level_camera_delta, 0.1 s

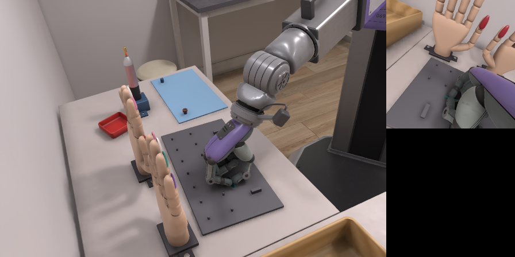R 24 511 460, 15 96 -23, -97 9 -22, 0, tips 18 40 103, 20 54 103, 7 31 73, -8 28 66, -17 30 58. Base. Camera 1312, -7 61 79, 99 11 0

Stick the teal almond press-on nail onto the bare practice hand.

R501493500500500500501t500501500i500497498m500502500r500500498l501500501 B500500500
